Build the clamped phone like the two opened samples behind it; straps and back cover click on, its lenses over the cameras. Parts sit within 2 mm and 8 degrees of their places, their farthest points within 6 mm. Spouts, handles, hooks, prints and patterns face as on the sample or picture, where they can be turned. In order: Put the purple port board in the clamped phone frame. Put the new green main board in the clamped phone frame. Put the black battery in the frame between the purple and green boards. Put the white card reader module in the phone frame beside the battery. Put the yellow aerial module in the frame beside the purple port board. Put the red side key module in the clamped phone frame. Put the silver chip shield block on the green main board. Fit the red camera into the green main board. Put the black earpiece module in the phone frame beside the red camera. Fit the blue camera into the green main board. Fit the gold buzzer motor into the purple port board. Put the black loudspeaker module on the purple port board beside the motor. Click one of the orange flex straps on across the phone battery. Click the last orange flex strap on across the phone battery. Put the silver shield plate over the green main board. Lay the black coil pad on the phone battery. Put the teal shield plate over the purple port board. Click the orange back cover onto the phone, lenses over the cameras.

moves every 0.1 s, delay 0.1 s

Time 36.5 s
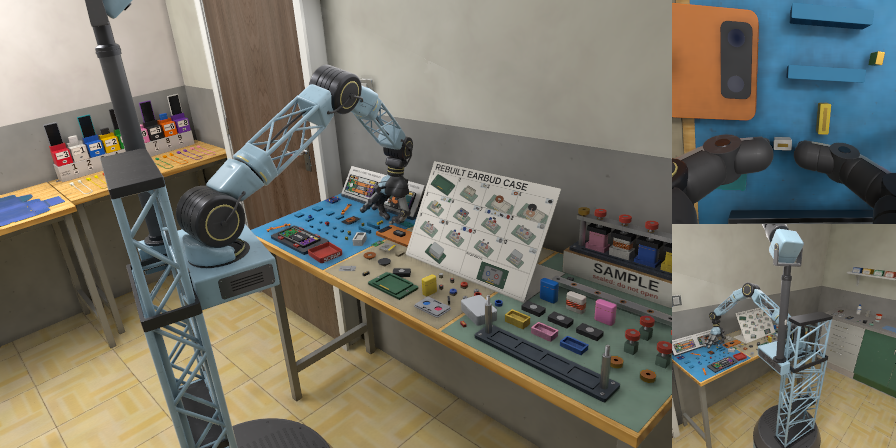C524 R529709715483598494436494577016t500479658i530622659m500518660r470622659e494571640

hold
R500501500t500502500i500503498m500499500r500503498
R500500500t500505500m500495500
hold
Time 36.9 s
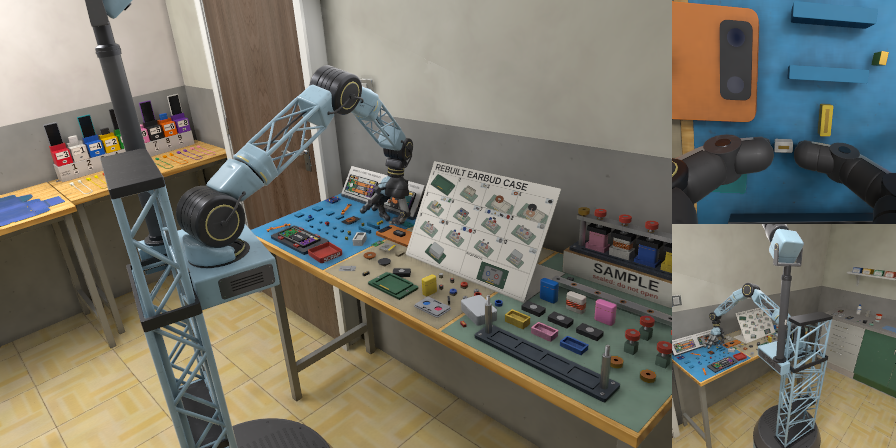C524 R529710715483598494436494577015t500480658i530623658m500518660r470623658e494571640

Rt500504500m500495500
Rt500504500m500495500
Rt500500499i500499501m500498499r500499501
Ri500496504r500496504
